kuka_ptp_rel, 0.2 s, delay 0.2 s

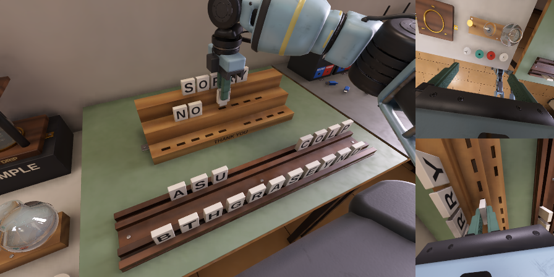R joints 127 37 -90 75 95 -96 -51, 606 -263 988, 0 0 -100, -100 1 0, 11. L joints 13 119 35 110 122 -95 35, 403 381 1117, 0 0 -100, 0 -100 0, 110. Torso joints 386. Base. Head -24 46. Camera 196 -33 1289, 63 -28 -72, -41 -91 0

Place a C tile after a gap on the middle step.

R: PTP_REL {A1 -0.25, A2 0.04, A3 -0.03, A4 0.08, A5 -0.14, A6 0.23, A7 0.02}
R: GRIP(0.0)
